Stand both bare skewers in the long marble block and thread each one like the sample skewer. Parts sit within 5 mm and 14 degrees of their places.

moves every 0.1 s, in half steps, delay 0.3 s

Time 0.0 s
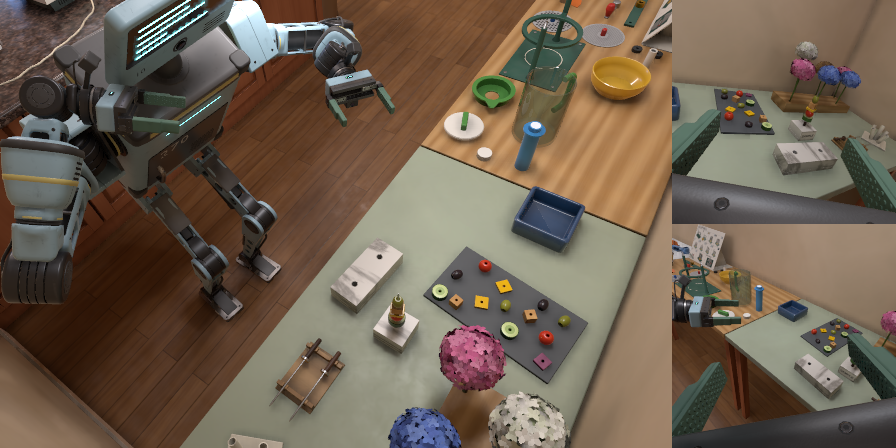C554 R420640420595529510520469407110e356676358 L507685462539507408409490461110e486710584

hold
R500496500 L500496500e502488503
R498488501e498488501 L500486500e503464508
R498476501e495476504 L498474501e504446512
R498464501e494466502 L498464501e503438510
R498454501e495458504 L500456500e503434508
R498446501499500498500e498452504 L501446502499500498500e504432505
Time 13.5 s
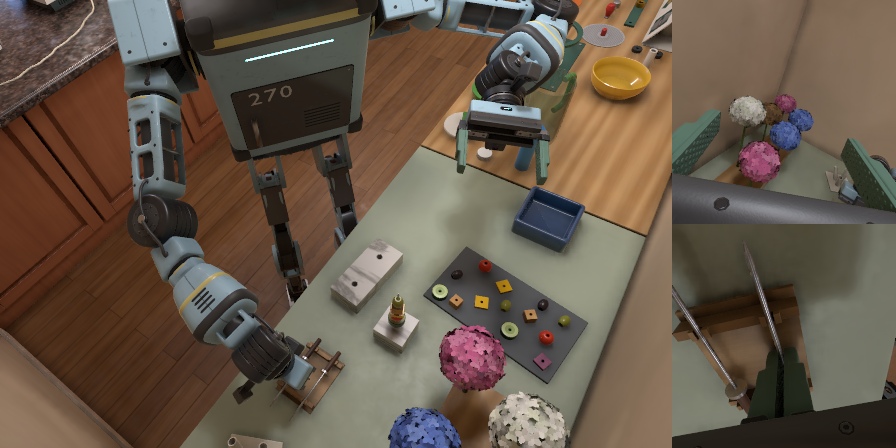C554 R466739336518596523419502558003e408673382 L554640373481506402402491518110e605652491

R502476501
R501454503498496499500
R503450507492488493500
R507460511488482486500
R510470515485476482500
R509478517484474481500
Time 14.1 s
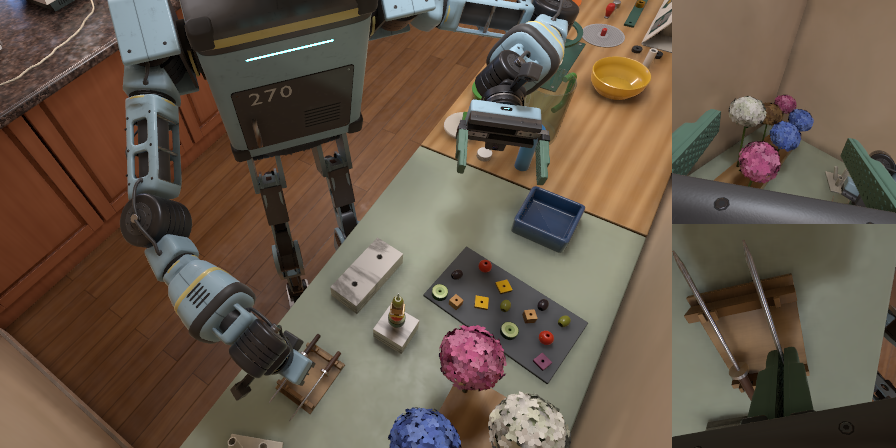C554 R466732336519596522417503556003e406671382 L554640373481506402402491518110e605652491

R510484518484474481500
R510486518482474480500
R510488518482474480500
R510488518481476481500
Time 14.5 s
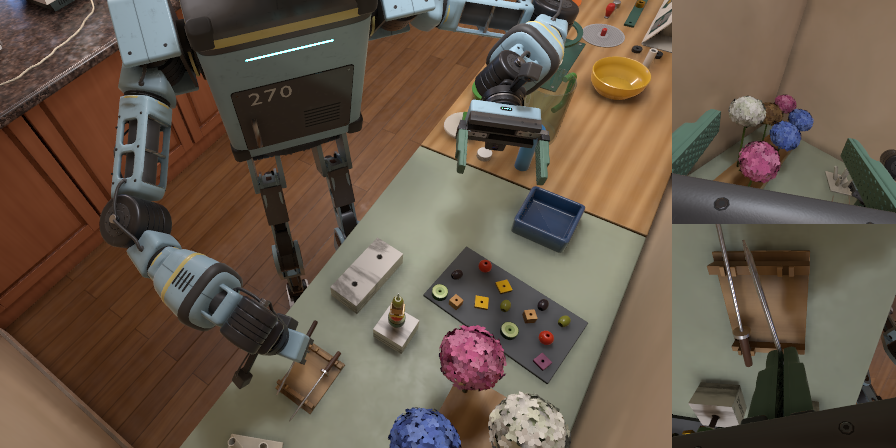C554 R468726340528595514410521539003e396672382 L554641373481506402402491518110e605652491

R513488522481476481500
R514488523479476480500
R513488524479478480500
R515488525477480479500
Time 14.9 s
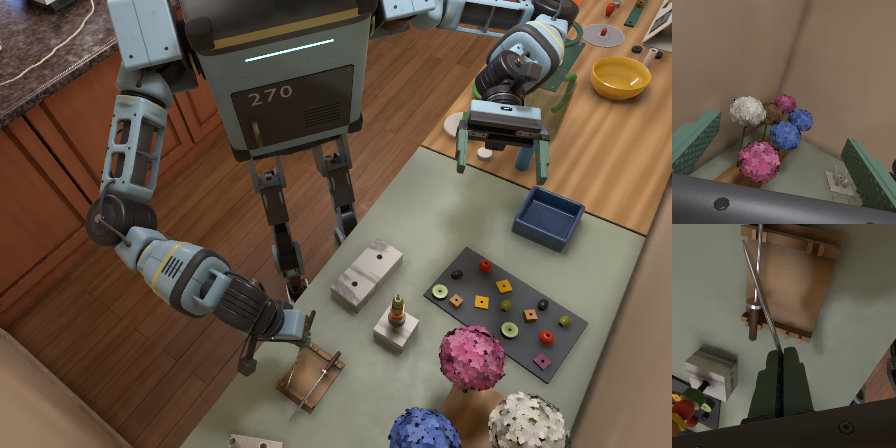C554 R470723344539592506409538517003e387675385 L554640373481506402402491518110e605652491

R516488528477480479500
R516488531477480479500
R518488529476482478500
R518488532476482478500
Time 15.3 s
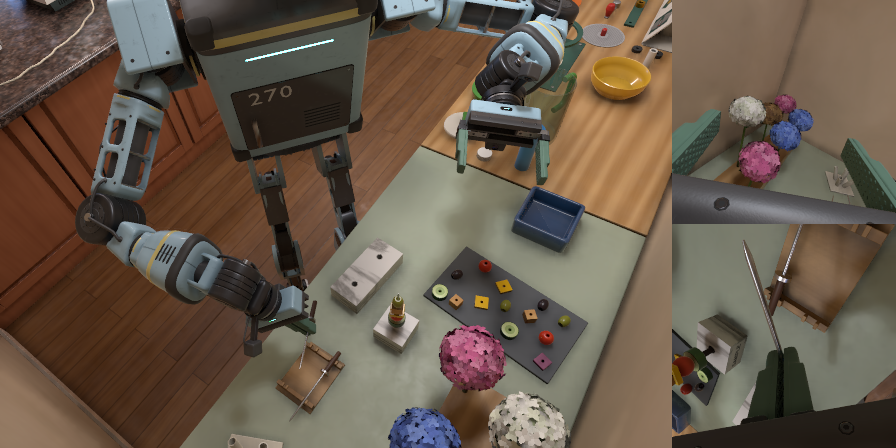C554 R473720350552585499415552494003e379677389 L554640373481506402402491518110e605652491

R518488532476484478500
R517488534475484480500
R517488534475484480500
R519488535476484478500
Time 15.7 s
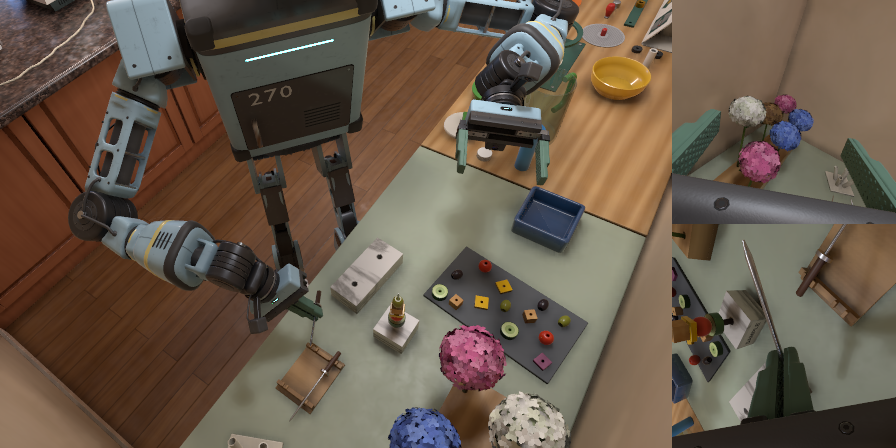C554 R477718357565575492426561472003e373681393 L554640373481506402402491518110e605652491

R519488535476484478500
R518488536475484480500
R518490536474482482500
R518492536474480482500
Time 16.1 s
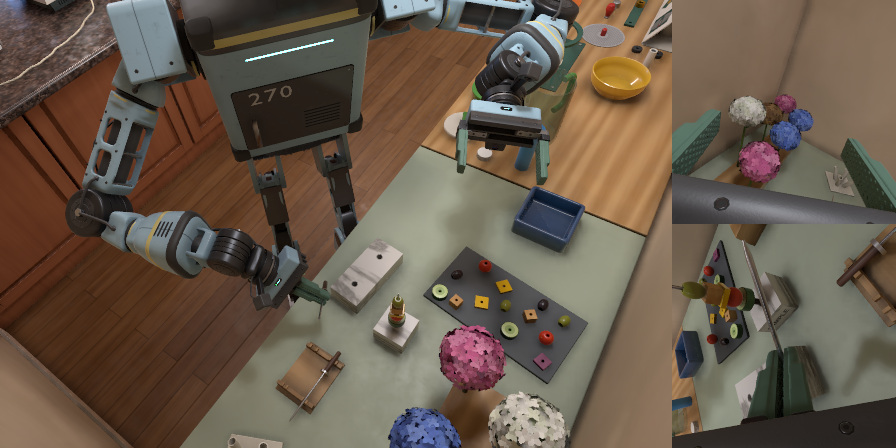C554 R481715364577562487440564452003e368684399 L554640373481506402402491518110e605652491

R516492535473480484500
R513492536474480485500
R513492536473480486500
R514496534472478488500
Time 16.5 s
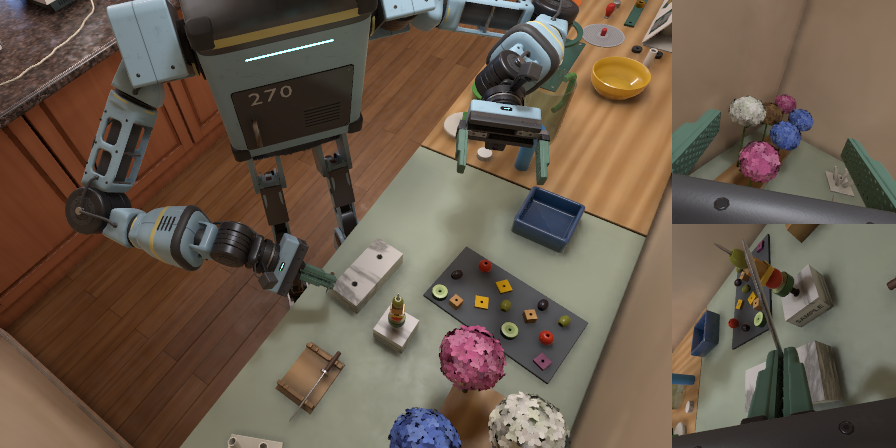C554 R485713372587548487457560432003e365687403 L554640373481506402402491518110e605652491

R514496534474476489500e499480483
R514496534474476489500e500474477
R512498535473478491500e502472473
R510500534472478492500e506472471
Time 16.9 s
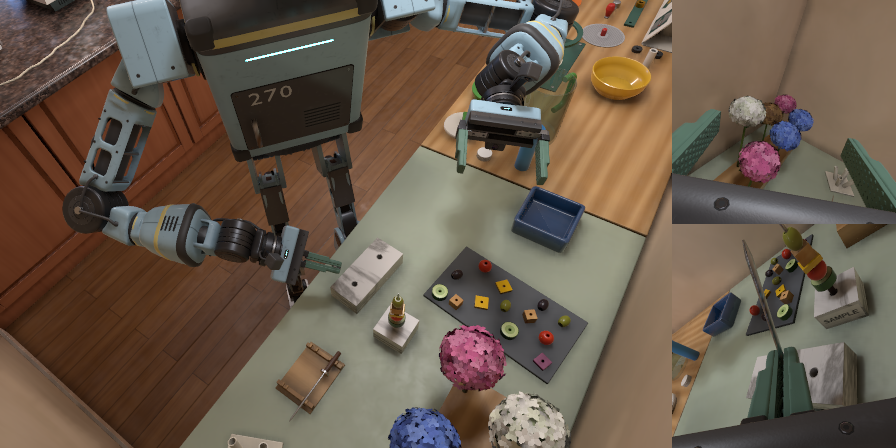C554 R488711380593537492474547415003e363686404 L554640373481506402402491518110e605652491

R511500532473476495500e509478477
R512500531473476495500e511492490
R511500532473476495500e510506499
R508502533473476495500
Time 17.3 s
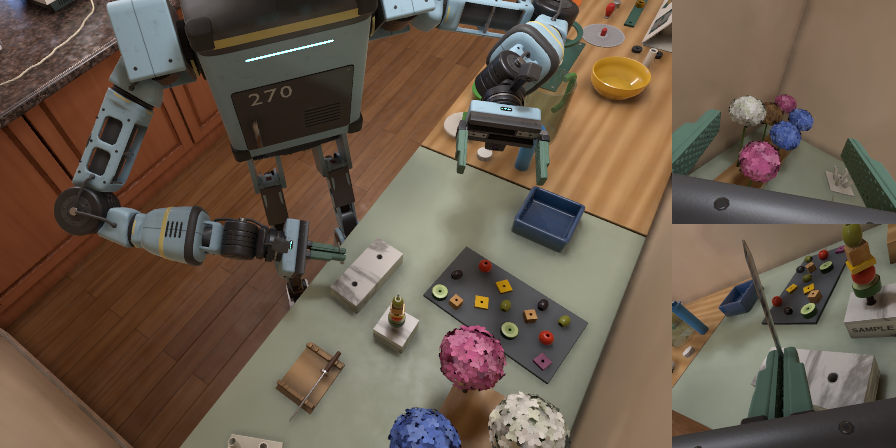C554 R491711387595530501492529405003e363681399 L554641373481506402402491518110e605652491

R508500526476480497500
R508500519480484498500
R503502514487490499500
R502502508491494499500
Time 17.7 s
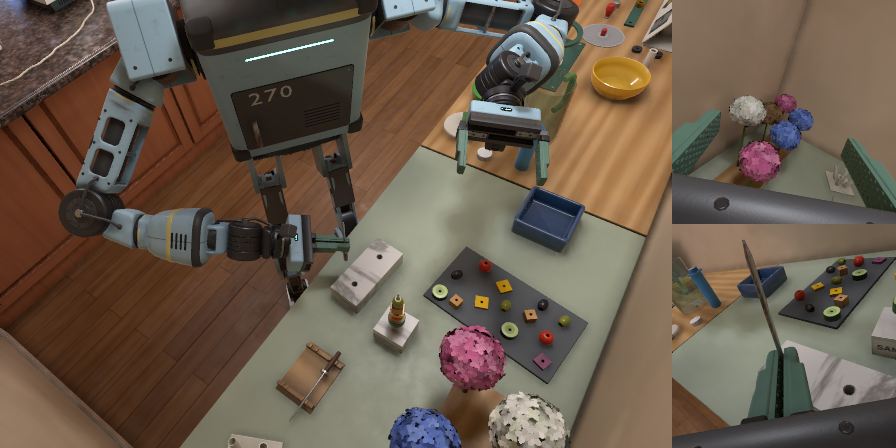C554 R493712393595529512509509401003e365681398 L554641373481506402402491518110e605652491

R501500503
hold
hold
hold
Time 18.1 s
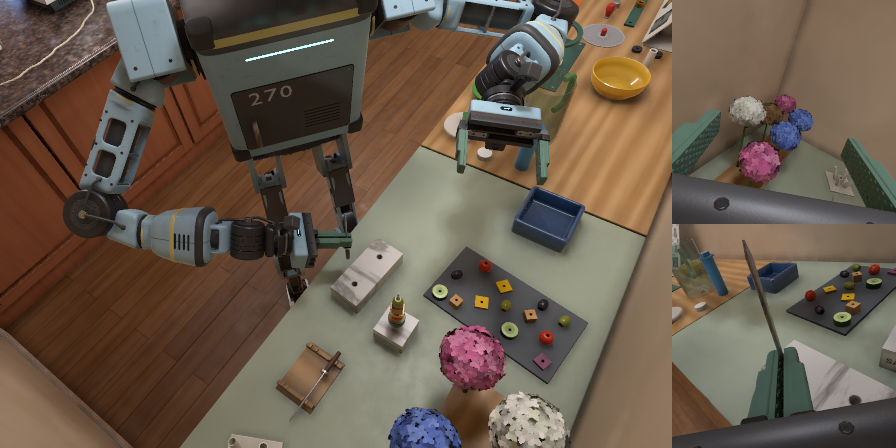C554 R494712396594529516516500401003e367683398 L554640373481506402402491518110e605652491

R520500502
R539500505501500498500
R551502505
R554502504499500497500
R545502503
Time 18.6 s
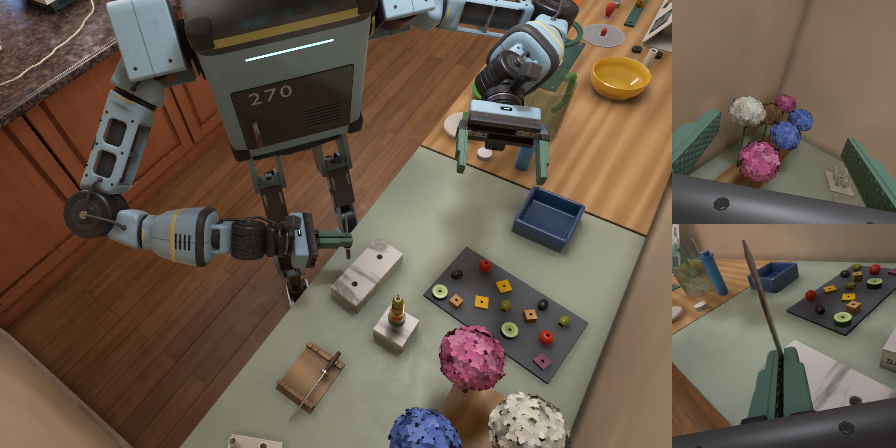C554 R495712396594529515516500401003e368683398 L554640373481506402402491518110e605652491

R533504503
R522504502
R516504500
R513504501
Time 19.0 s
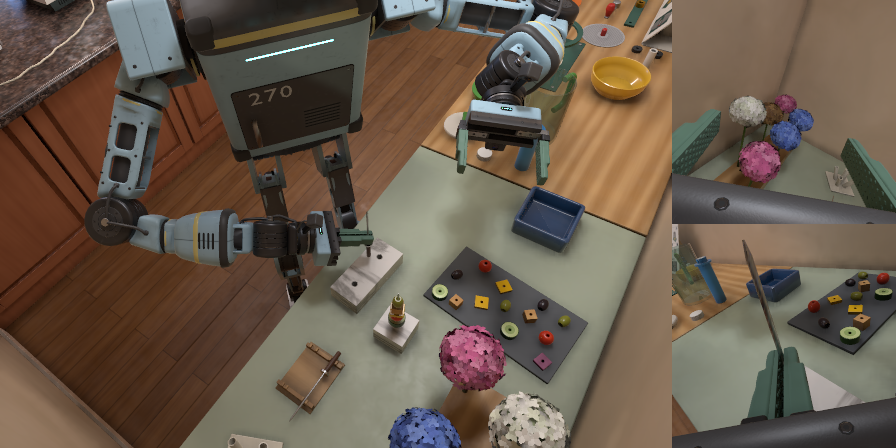C554 R506712397595527516516500401003e378686395 L554641373481506402402491518110e605652491

R512504500e513498494
R507504500
hold
hold
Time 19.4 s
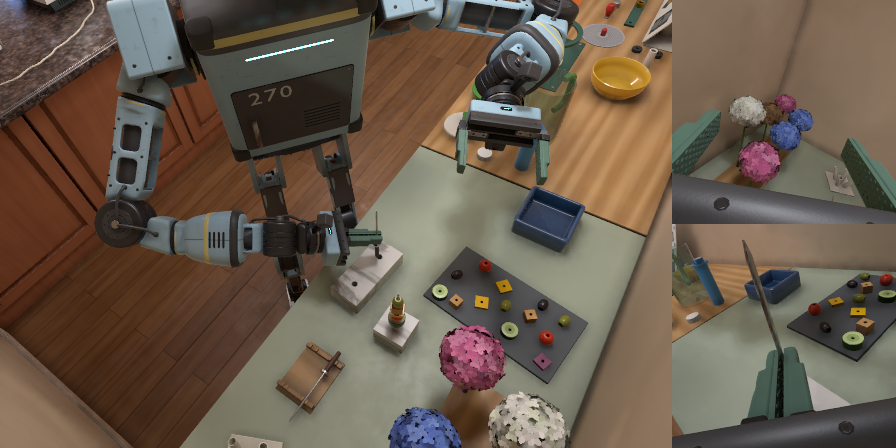C554 R510713397595527516516500401003e382687395 L554640373481506402402491518110e605652491

hold
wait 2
R500504500
R500508500
R500512500
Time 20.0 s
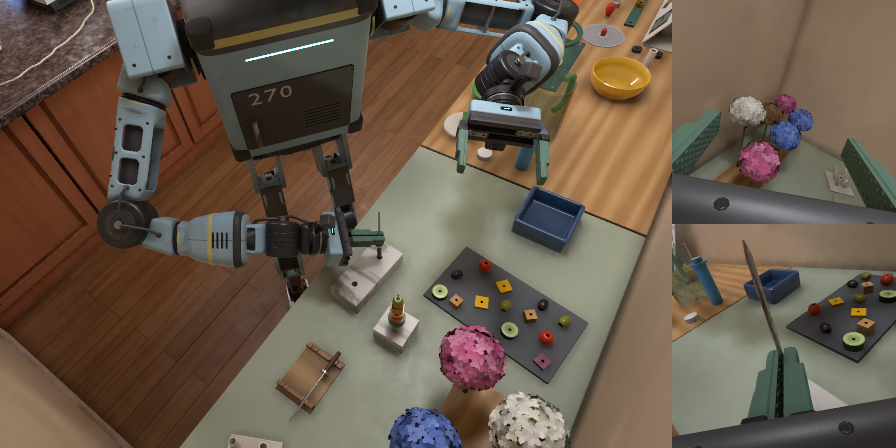C554 R511714397595527516516500401003e383686394 L554640373481506402402491518110e605652491

R500512500
R500512500
R500512500
R500512500
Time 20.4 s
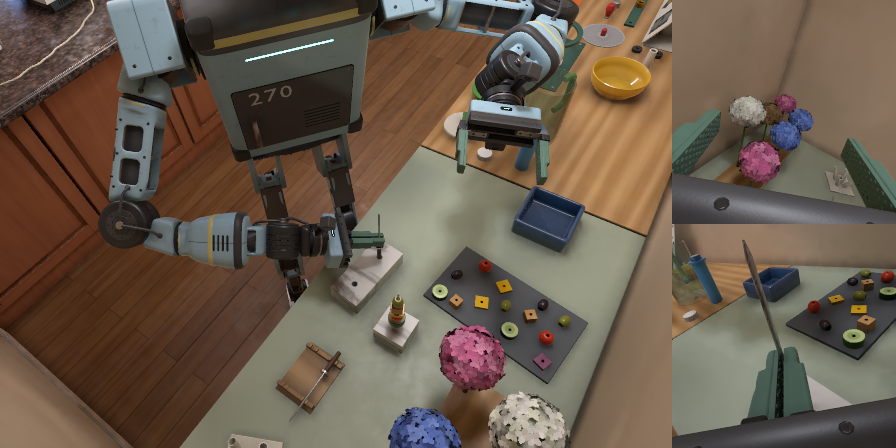C554 R511715397595527516516500401003e383687395 L554640373481506402402491518110e605652491

R500510500
R500510500
R500512500
R500512500
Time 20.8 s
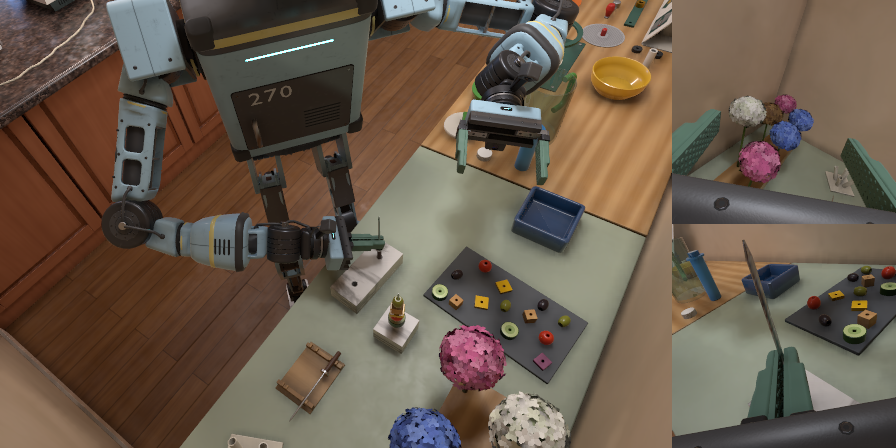C554 R511718397595527516516500401003e384689396 L554640373481506402402491518110e605652491

R500512500
R500510500
R500510500
R500510500
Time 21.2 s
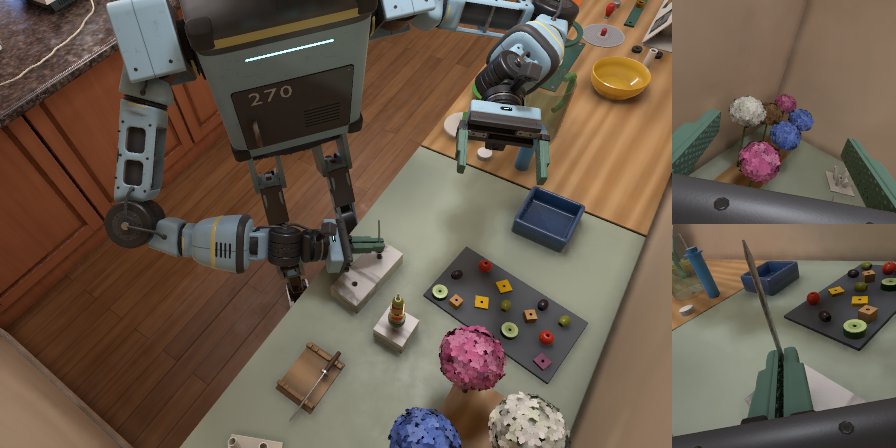C554 R511721397595528516516500401003e384691398 L554640373481506402402491518110e605652491

hold
hold
R500500500500500500500
hold
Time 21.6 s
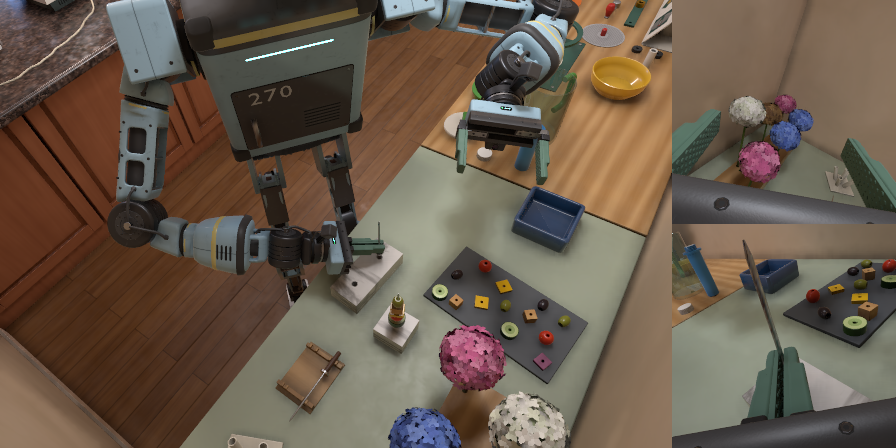C554 R511722397595527515516500401003e384693399 L554640373481506402402491518110e605652491

hold
hold
hold
R500500500500500500521
hold
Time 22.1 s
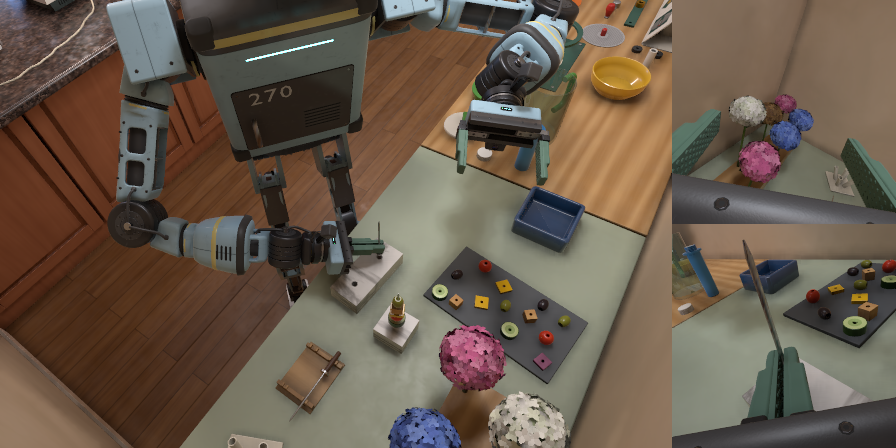C554 R511722397595527515516500401003e384693399 L554641373481506402402491518110e605652491

hold
hold
hold
hold
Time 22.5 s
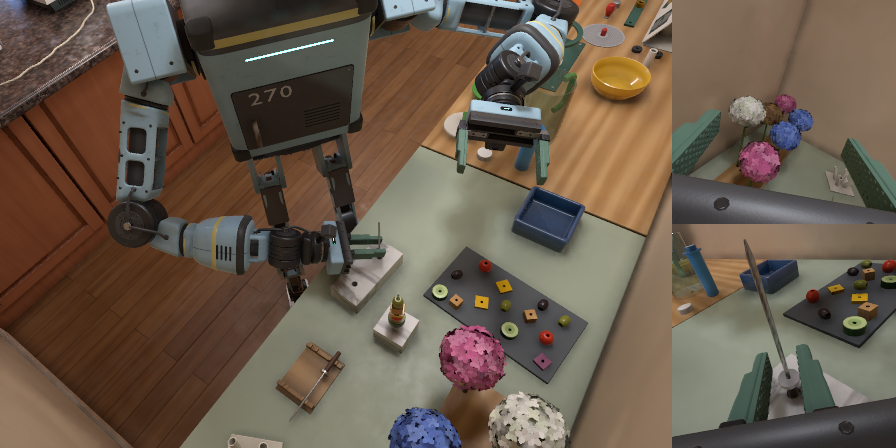C554 R511722397595527515516499401024e384693399 L554640373481506402402491518110e605652491

hold
R477498496
R454494491502502501500
R440490483509506505500
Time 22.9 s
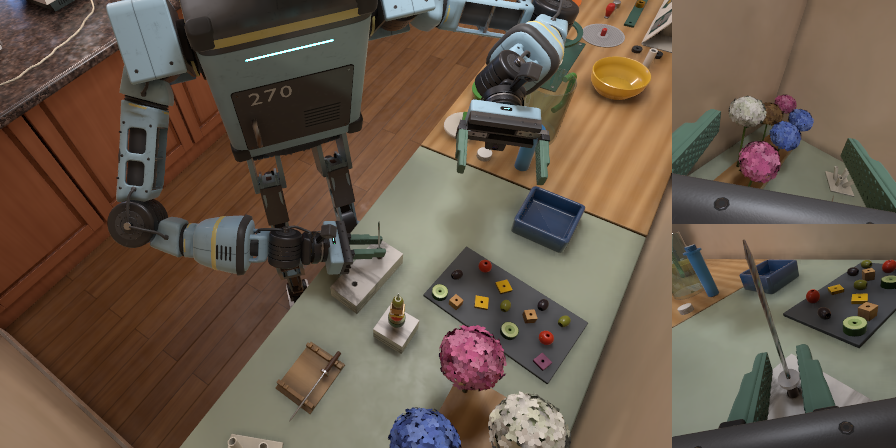C554 R511722397595527515516500401024e384693399 L554640373481506402402491518110e605652491

R444490476514510508504
R458494468520516510500
R474500466525520513500
R485502467527520514500
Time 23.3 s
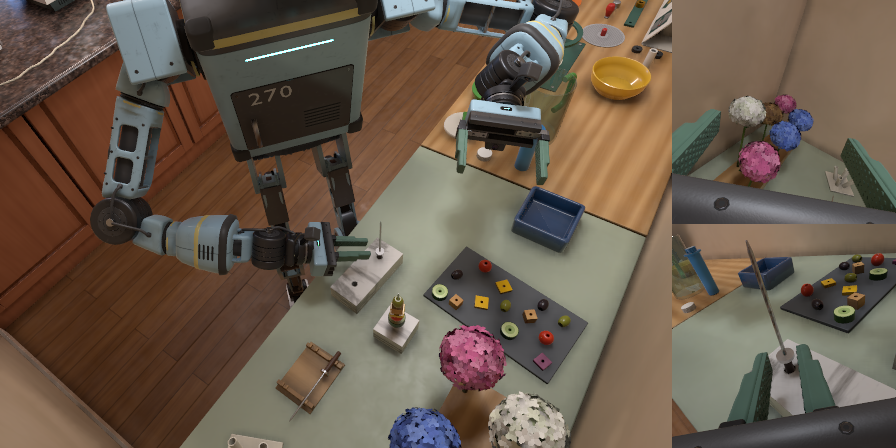C554 R501720395595529513513504401024e376690400 L554640373481506402402491518110e605652491

R486502468527520514500e493482489
R486502468527522514500e492502505
R486502466527524514500e493508512
R485502463527524514500
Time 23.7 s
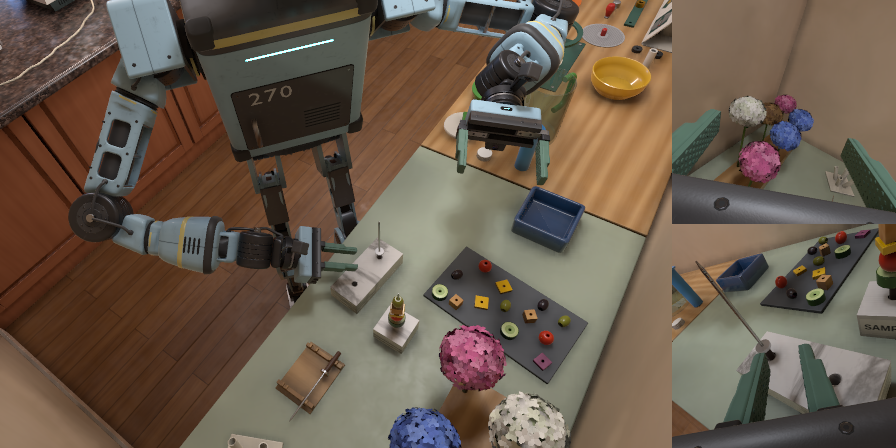C554 R496720388593536506498523403028e371682395 L554640373481506402402491518110e605652491

R485502463525524513500
R485502463525526513500
R483498462523526512500
R483498462523526512500
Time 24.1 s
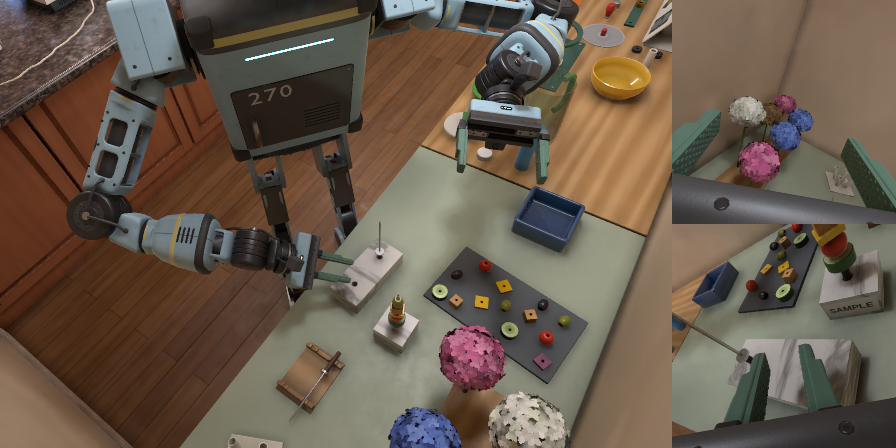C554 R492720380590544499479540411028e369683397 L554640373481506402402491518110e604651491

R482498464523526512500
R482498464523526512500
R480498463523526512500
R481498461522528511500
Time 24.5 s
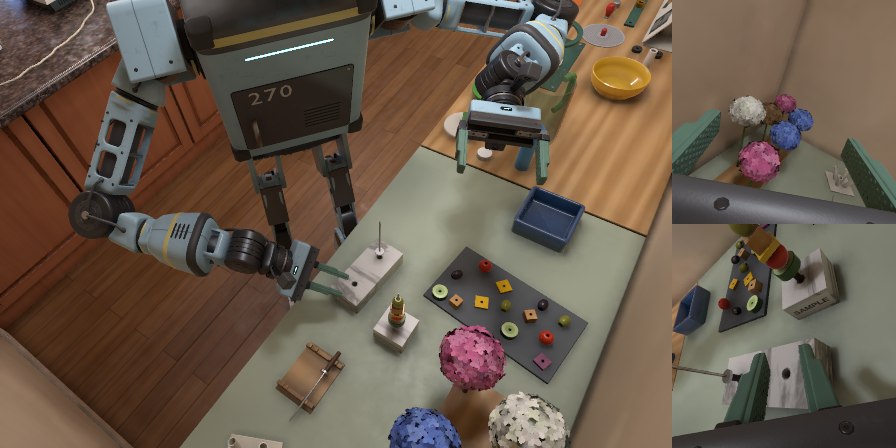C554 R489720372584553491459553426028e369685399 L554640373481506402402491518110e604652491

R481498461522528511500
R483498462522526513500e511492486
R483498462521526512500e513488482
R485500463521528512500
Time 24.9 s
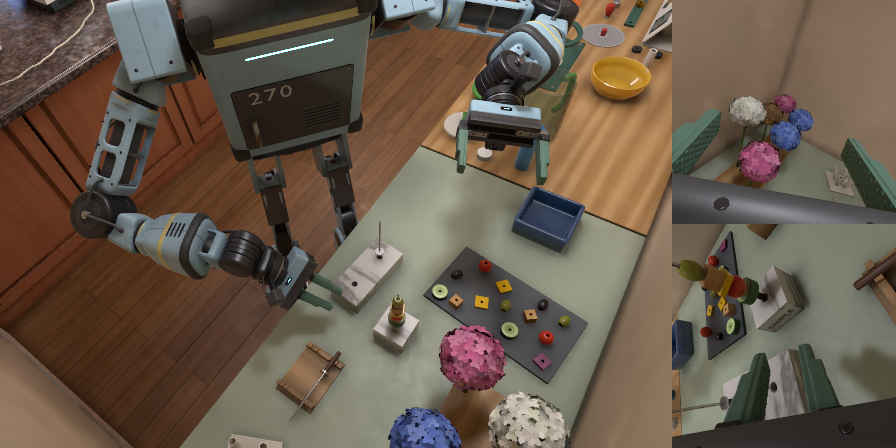C554 R485720364577562485441560446028e370685399 L554640373481506402402491518110e604652491

R485502463522528513500
R486502466523526512500
R487502464521526512500
R487504464521526512500
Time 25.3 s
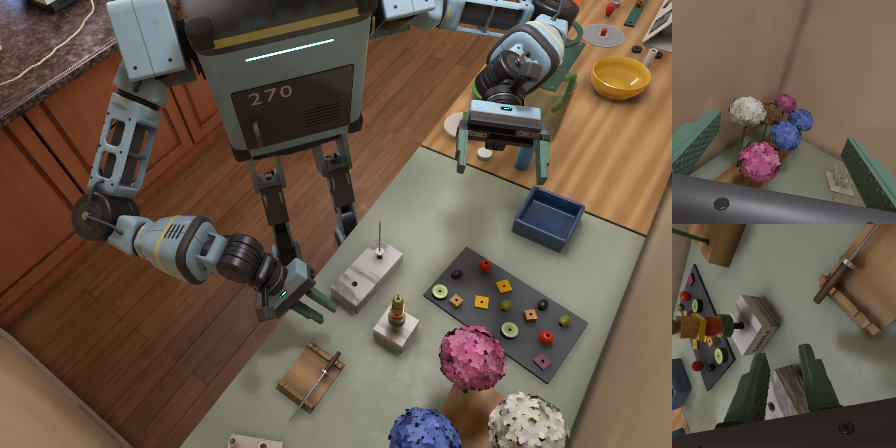C554 R481720356567572481427561470028e372683396 L554640373481506402402491518110e605652491

R488504465522526513500
R490504466522526513500
R493504465522526513500
R491508464521526515500
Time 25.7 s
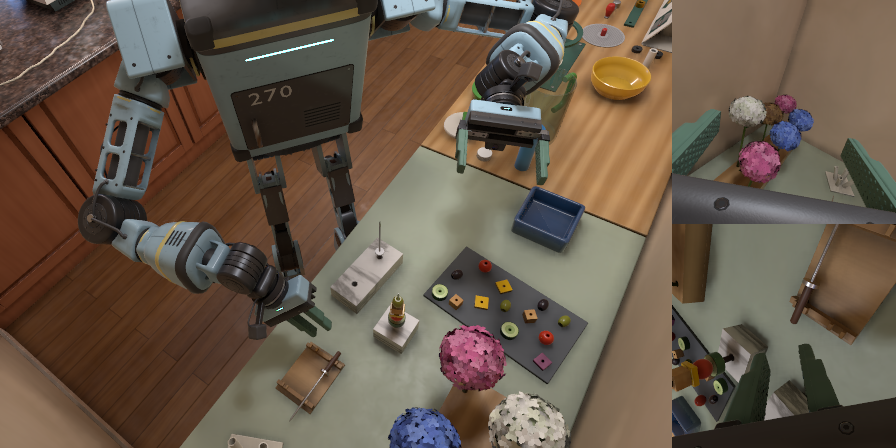C554 R478720348557580482418557495028e377682392 L554640373481506402402491518110e605652491

R493506465521526515500
R493506468521526512500
R493508468521526512500
R494508466521524515500
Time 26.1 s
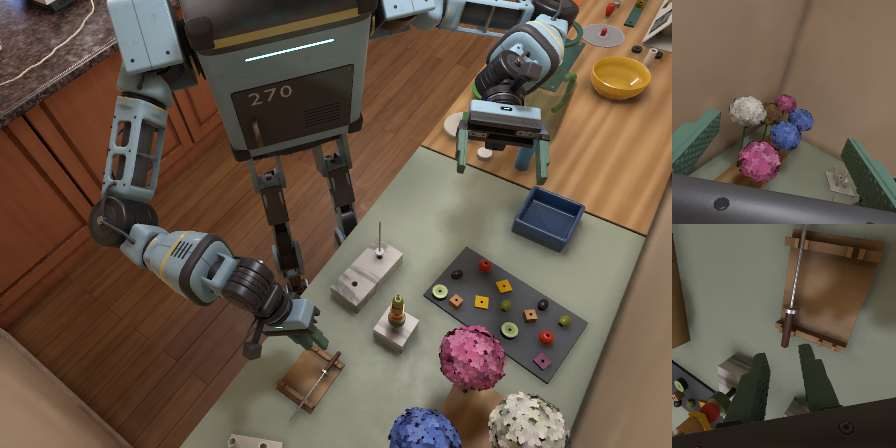C554 R476722340544589486414546521028e385679388 L554640373481506402402491518110e605652491

R496506467521524515500
R497506475519522511500
R498506480514516508500
R499504486508512507500
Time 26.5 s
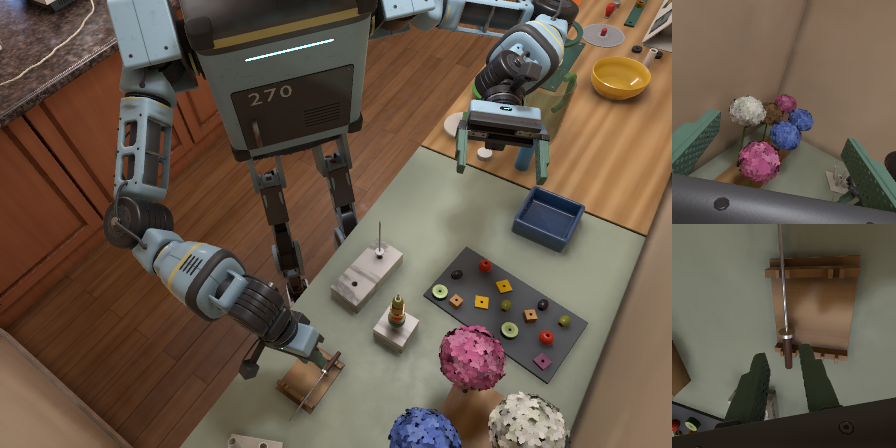C554 R475723333533594494416532544028e395676384 L554640373481506402402491518110e605652491

R498502492504508505500
hold
hold
hold
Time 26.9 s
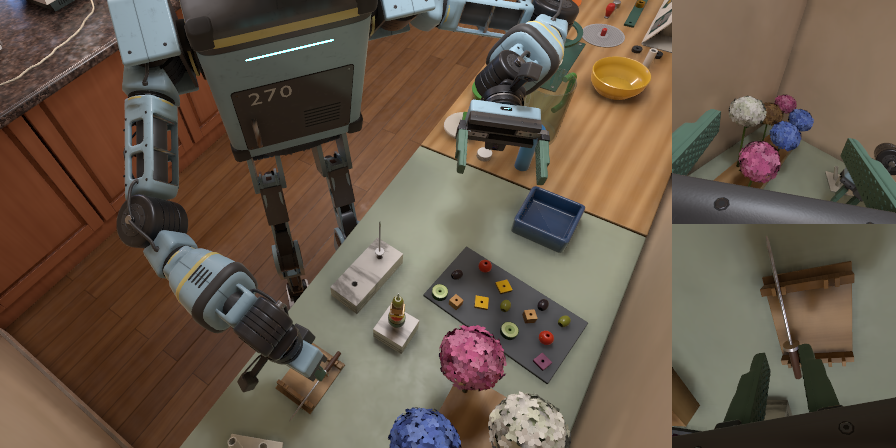C554 R475724329527596500420522556028e404672382 L554640373481506402402491518110e605652491

R504524498
R508548498500498500500
R507556500
R507548500
R504538500
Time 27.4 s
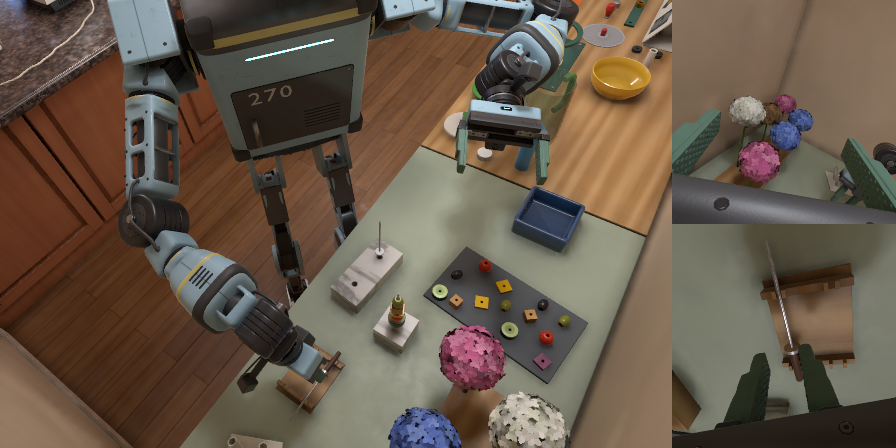C554 R475726328527596500421522557028e405672382 L554640373481506402402491518110e605652491

R502526501
R500512500
hold
hold
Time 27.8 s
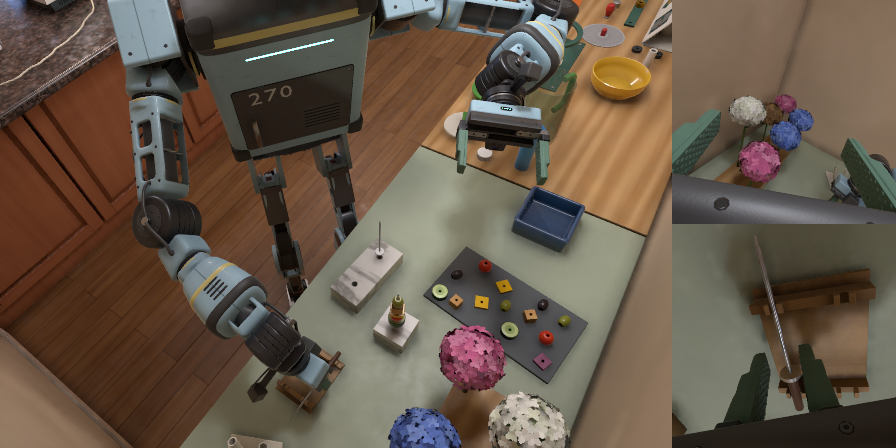C554 R476737328527596501420522556028e410675384 L554641373481506402402491518110e605652491

R500500500501500498472
hold
hold
hold
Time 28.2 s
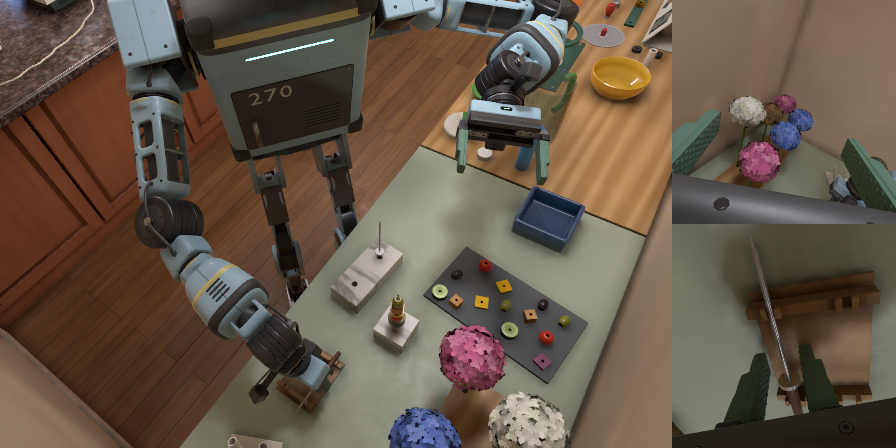C554 R476738328527596500420522556028e410676384 L554640373481506402402491518110e605652491

hold
hold
hold
hold
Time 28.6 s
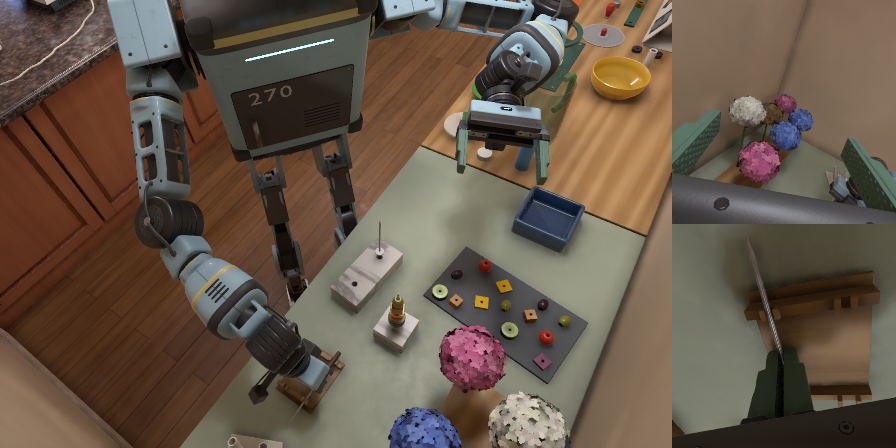C554 R476738328527596501420522556003e410676384 L554640373481506402402491518110e605652491

R500476500498498499500
R500454500497496498500
R500450504491488495500
R498460511486480492500
R498472515483476490500
R498478515481474489500
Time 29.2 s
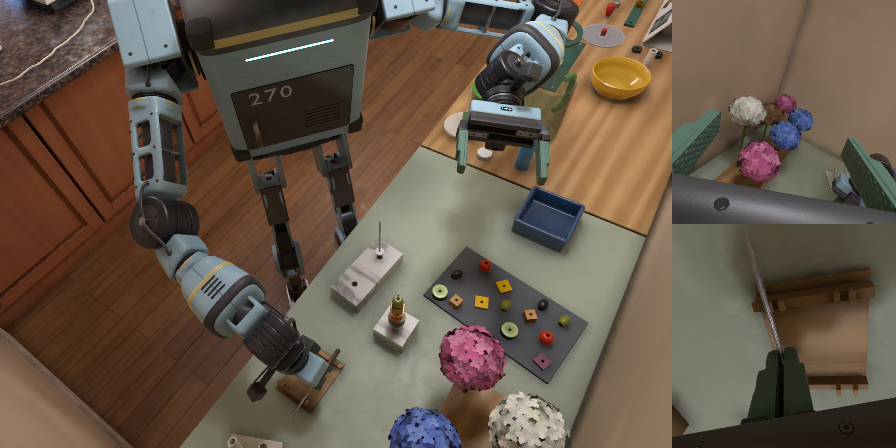C554 R476733328528596500420524555003e407675383 L554640373481506402402491518110e605652491

R498484515481472489500
R499486513479472488500
R500490516480474486500
R500490519480474486500
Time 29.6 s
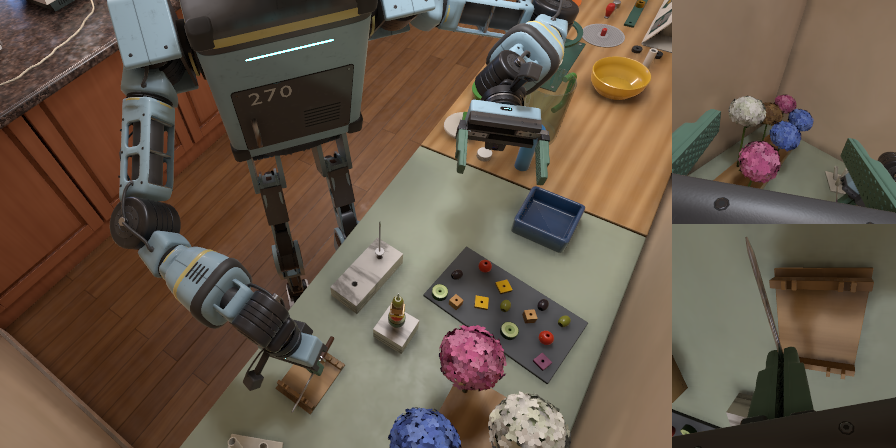C554 R476726331535593493414535537003e397676384 L554641373481506402402491518110e605652491

R502490520478474487500
R503490523478474487500
R506490525478476487500
R508488526479476485500
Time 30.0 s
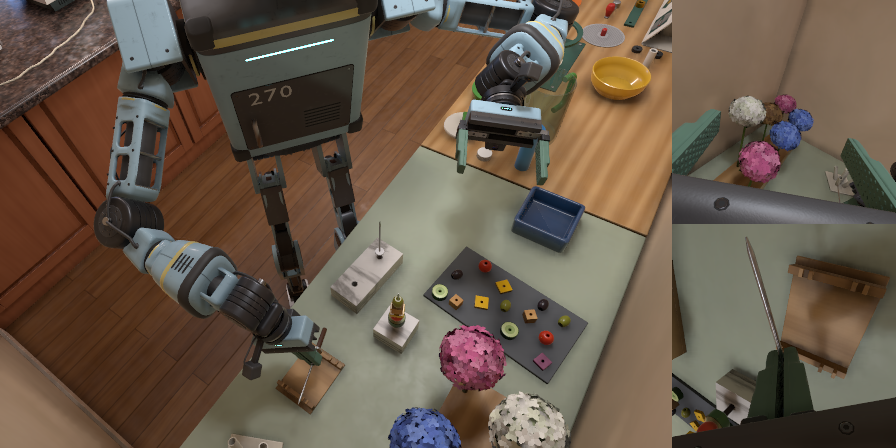C554 R476724335546588487413547512003e388678387 L554641373481506402402491518110e605652491

R507490527477476484500
R507490527476478486500
R509490528476478486500
R509490531477478484500
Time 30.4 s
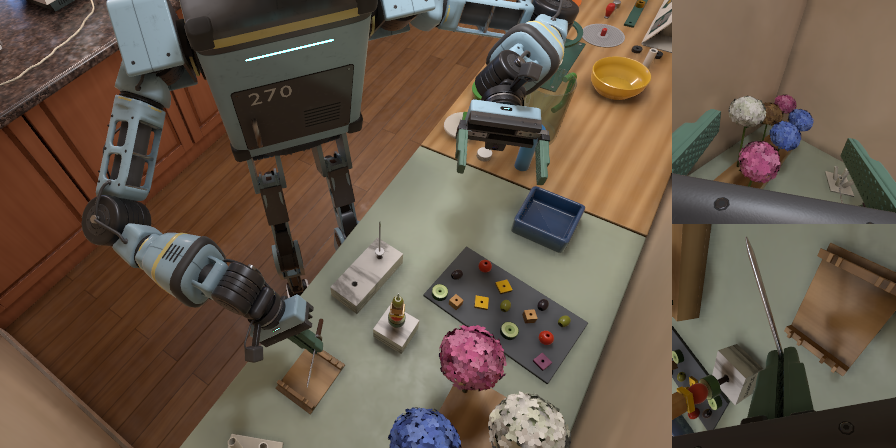C554 R477721340557580482418556487003e380681391 L554640373481506402402491518110e605652491

R511492532477478484500
R511490532477478484500
R510490534477478484500
R510490534474478485500
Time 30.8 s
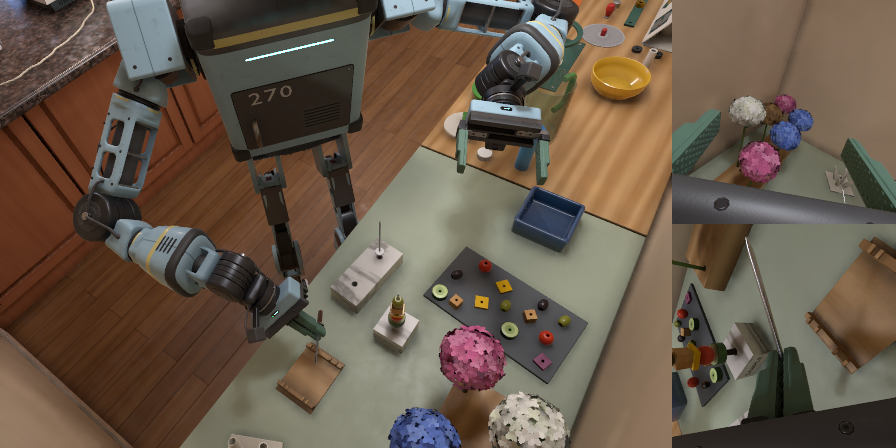C554 R479719347569569479429560463003e373683395 L554640373481506402402491518110e605652491

R512492535474478485500
R511492537476478486500
R511492537476478486500
R511492537476478486500e485490502
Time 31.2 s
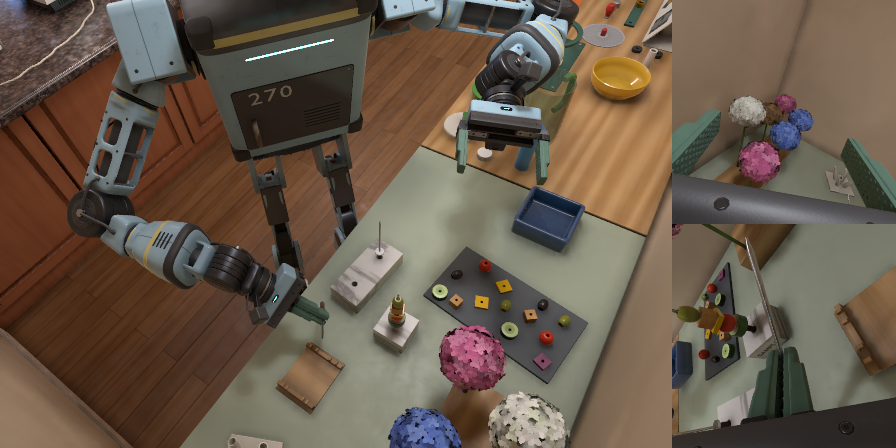C554 R481717354580556479444558441003e368685399 L554640373481506402402491518110e605652491

R511492537476478486500
R511490537476478486500
R510494538476476486500
R509492536475476487500
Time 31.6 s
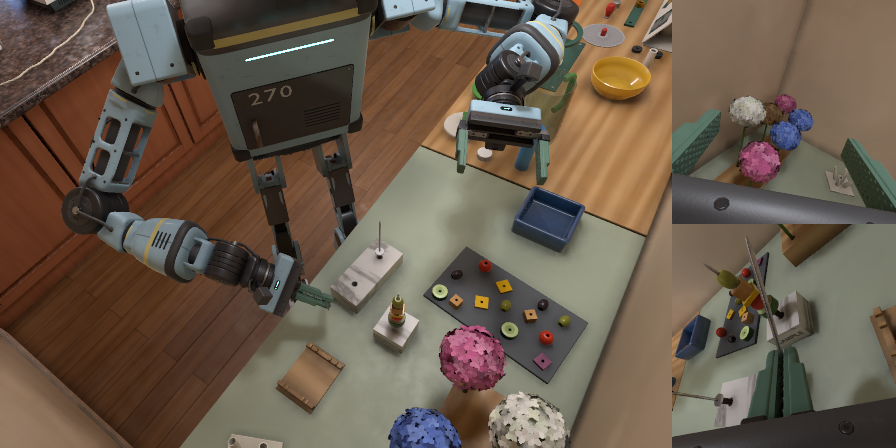C554 R483715362589543484461551423003e364684401 L554640373481506402402491518110e605652491

R511494537473478486500
R511494539473478486500
R510494538475478487500
R511492537475476487500
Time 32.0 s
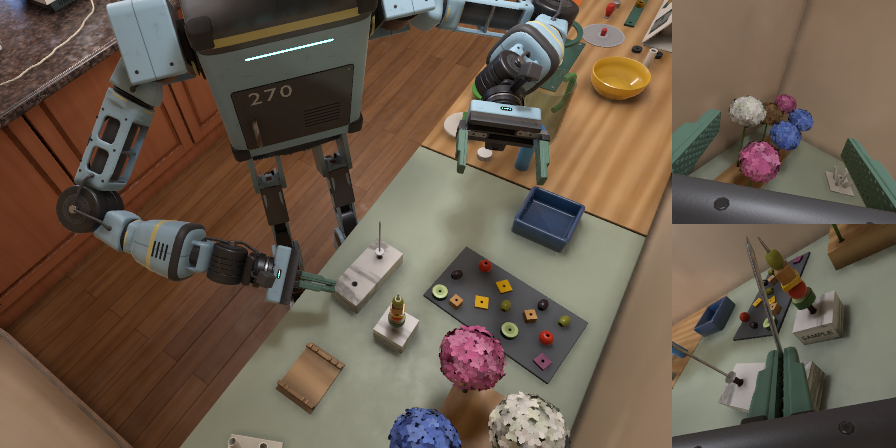C554 R485714369594532492479538410003e362684402 L554641373481506402402491518110e604652491

R511494537472476488500
R509496536474478489500
R507498532478482489500
R507498527482486491500
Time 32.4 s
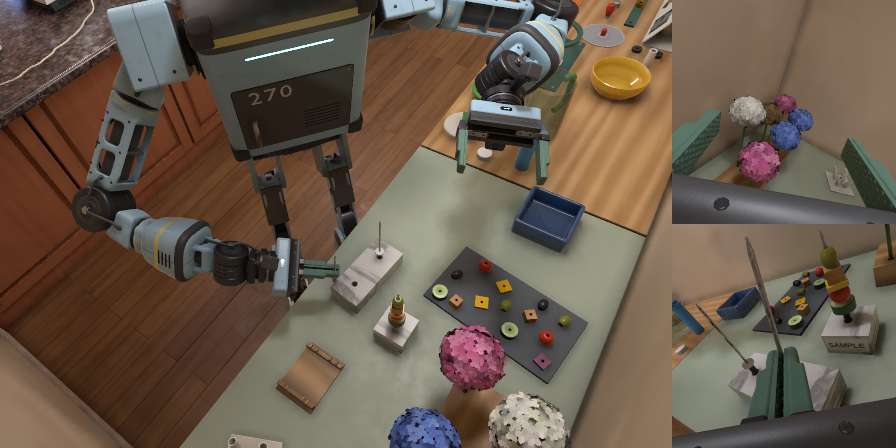C554 R487712378597522503498521402003e364692409 L554640373481506402402491518110e604652491

R505498519487490495500
R503498511492492498500
hold
hold
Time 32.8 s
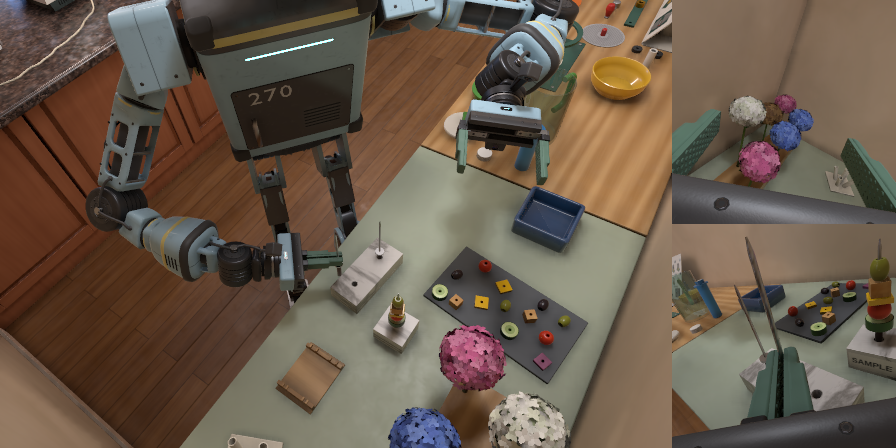C554 R489712385598516513513503401003e367697413 L554640373481506402402491518110e605652491

hold
R514504488
R528506477
R531504476501500498500
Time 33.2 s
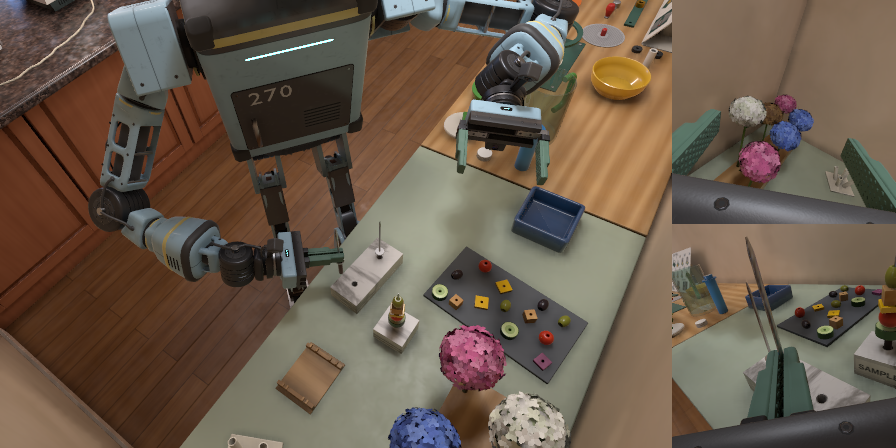C554 R489711386597515516516500401003e368697414 L554640373481506402402491518110e605652491

R525504482
R517508487500502500500
R511508490
R506504494
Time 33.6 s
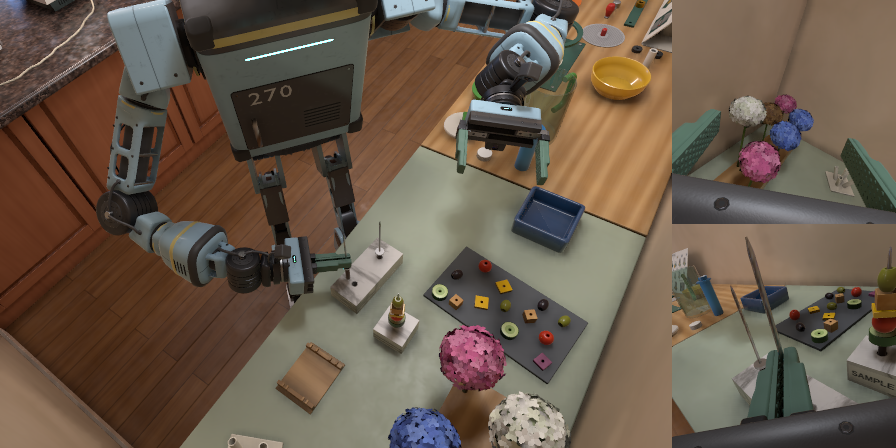C554 R494712382598515516516500401003e373699412 L554641373481506402402491518110e604652491

hold
R500500500
hold
hold
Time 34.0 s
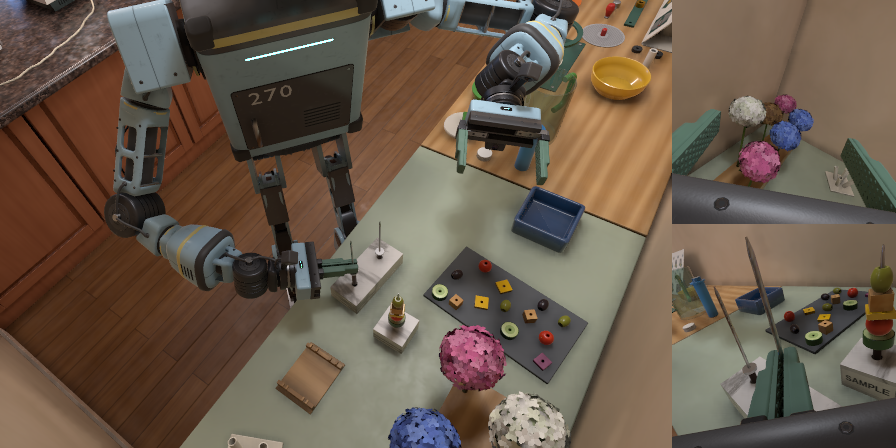C554 R497713380598515515515500401003e377699411 L554640373481506402402491518110e604652491

R500506500
R500510500
R500510500
R500510500
R500512500
R500512500
